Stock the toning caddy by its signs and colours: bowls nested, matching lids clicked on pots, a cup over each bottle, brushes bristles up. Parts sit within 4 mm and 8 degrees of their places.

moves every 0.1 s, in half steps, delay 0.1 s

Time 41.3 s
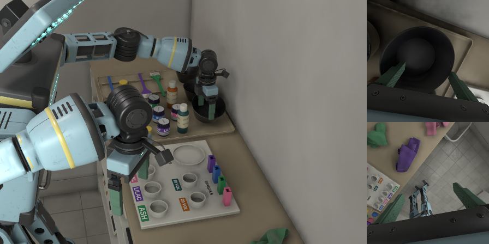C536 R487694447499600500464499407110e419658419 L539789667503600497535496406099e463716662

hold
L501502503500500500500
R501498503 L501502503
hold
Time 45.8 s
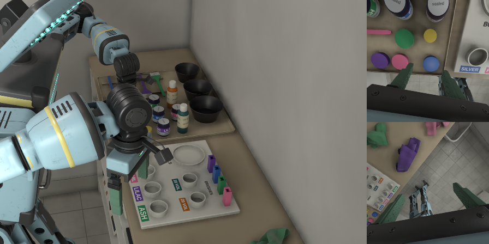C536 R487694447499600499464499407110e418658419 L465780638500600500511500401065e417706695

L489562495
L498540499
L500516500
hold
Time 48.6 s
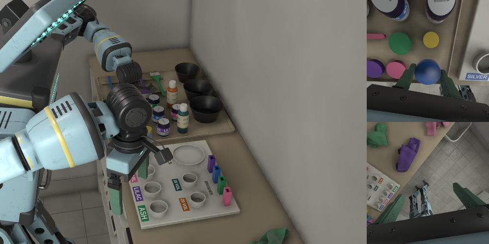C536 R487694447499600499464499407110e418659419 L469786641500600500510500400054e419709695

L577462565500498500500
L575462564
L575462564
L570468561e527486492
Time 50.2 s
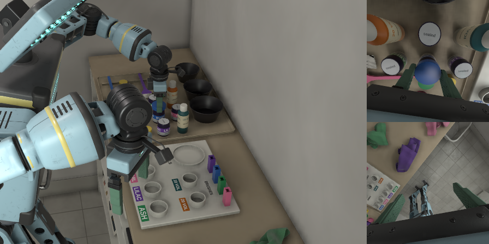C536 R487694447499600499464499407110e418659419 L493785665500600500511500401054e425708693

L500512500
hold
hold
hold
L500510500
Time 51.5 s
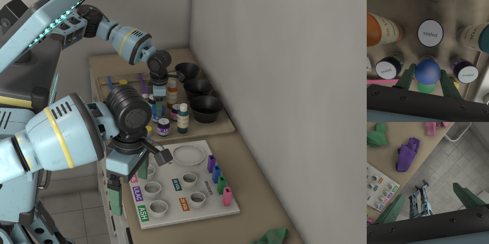C536 R487694447499600500464499407110e419659419 L493789665500600500511500401054e426709692

L500468500
L503428499
L498404492e487468506
L491412467e496470502
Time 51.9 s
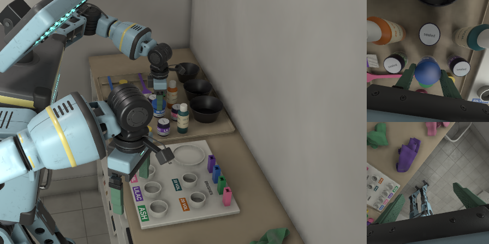C536 R487694447499600499464499407110e418659419 L493779665500600500510500401054e424708693

L488434439
L486468416
L485492403
L481504399
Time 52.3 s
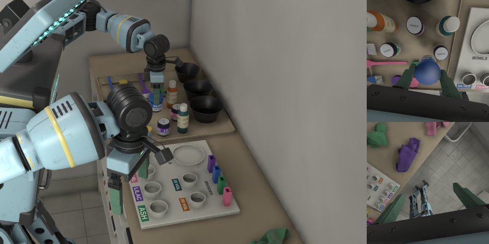C536 R487694447499600499464499407110e418659419 L491768651500600500511500401054e425703693

L481504399
L481504399e555498472
L481504399e558496467
L482504397e563500460
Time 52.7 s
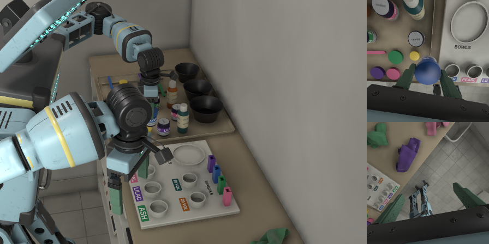C536 R487694447499600499464499407110e418659419 L486768628500600500511500401054e436704688

L483506400e567506453
L483520407e564512451
L485534418
L492542451
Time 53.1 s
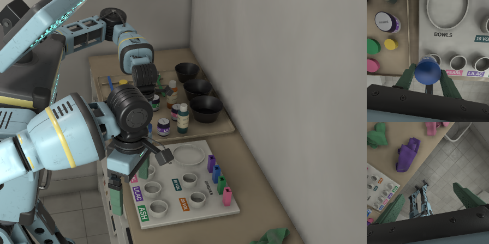C536 R487694447499600499464499407110e419659419 L483772607500600500511500401054e450705678

L497546483
L500528500
hold
L500500500
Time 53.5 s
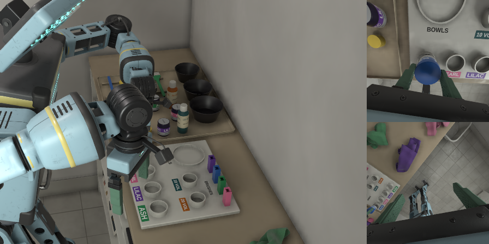C536 R487694447499600499464499407110e418659419 L482779603500600500511500401054e454709674

hold
hold
L498506503
L494516506
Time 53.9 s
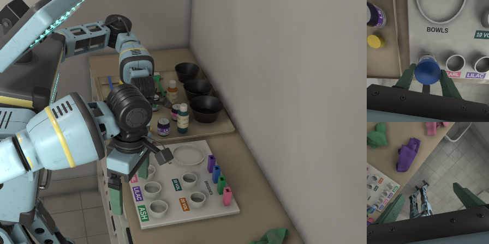C536 R487694447499600499464499407110e418659419 L482779603500600500511500401054e454710674

L494522506
L498524503
L499524502
L500524500
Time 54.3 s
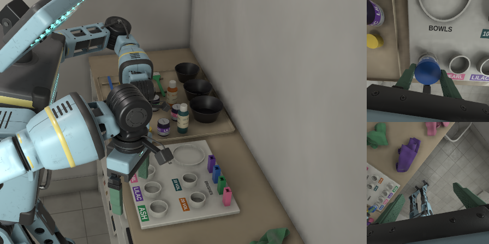C536 R487694447499600499464499407110e418659419 L481784604500600500511500401054e453712674

L500516500
L500506500
hold
hold
L500502500500500500511
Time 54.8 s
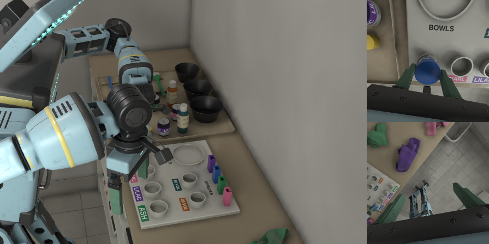C536 R487694447499600499464499407110e418659419 L481786604500600500510500401054e453713674

hold
hold
hold
L500494500
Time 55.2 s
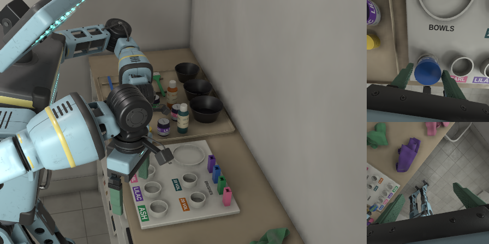C536 R487694447499600499464499407110e418659419 L481787604500600500510500401065e453714674

L500468500
L502444508500502500500e496466509
L506438535500508500500
L512450565500514500500
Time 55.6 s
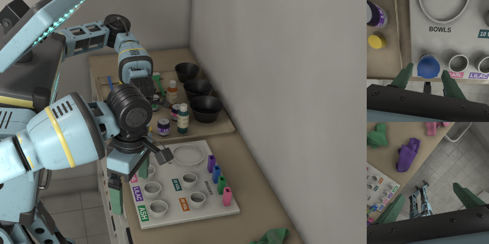C536 R487694447499600499464499407110e418659419 L481779606500600500509500400065e453710675

L517480590500518500500
L515510604502520501500
L507522608502522501500
L494524607500524500500
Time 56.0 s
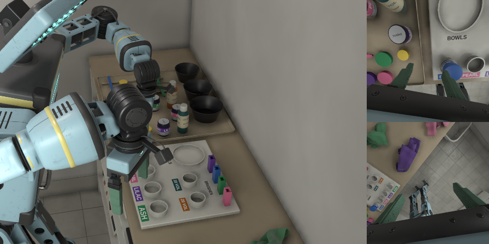C536 R487694447499600499464499407110e418659419 L484776625500600500495500400065e441706685

L471524601500526500500e413496541
L449524591501526498500e410494534
L429522578501526498500
L415524566502524501500
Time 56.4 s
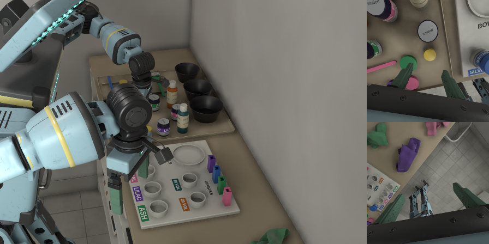C536 R487694447499600500464499407110e418658419 L477781647500600500476500403065e422706694

L411522558502522501500
L415526552500520500500
L439534534500514500500
L469538518500508500500
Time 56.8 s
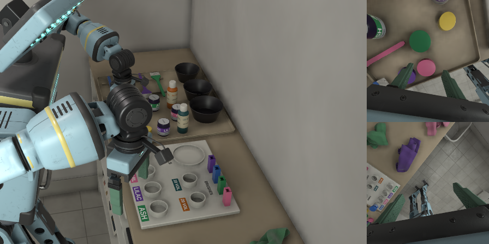C536 R487694447499600500464499407110e418659419 L458786659500600500461500408065e399706698

L488526507
hold
hold
hold
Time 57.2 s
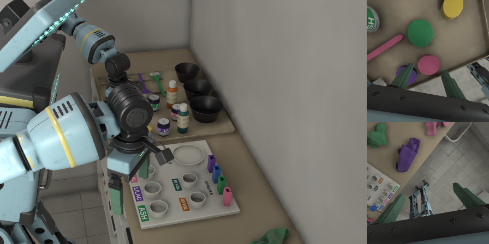C536 R487694447499600499464499407110e418659419 L456791660500600500459500409065e395706698

L504516498
L505534496
L502542497502500501500
L501538498
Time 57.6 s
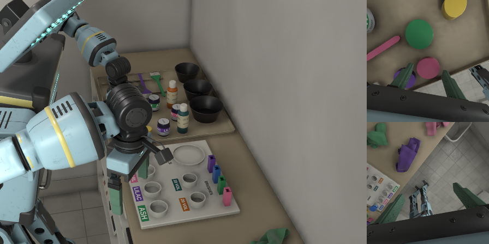C536 R487694447499600499464499407110e418659419 L456795659500600500459500409065e398706698

L500524500
L500510500
hold
hold
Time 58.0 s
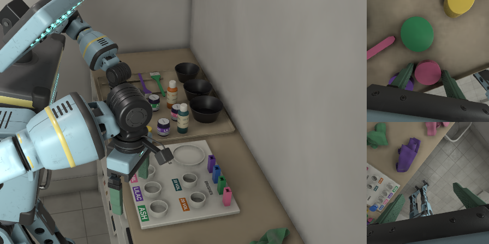C536 R487694447499600499464499407110e418659419 L456800659500600501459500409065e401708698

L500500500500500500460
L500500500500500500460
L500500500500500500460
L500500500500500500490
L500500500500500500490
L500500500500500500490
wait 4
L502474501
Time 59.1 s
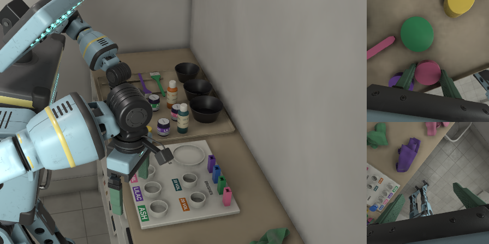C536 R487694447499600499464499407110e418659419 L456800659500600501459500409054e401708698

L511446502
L542438506
L573444510
L593454512
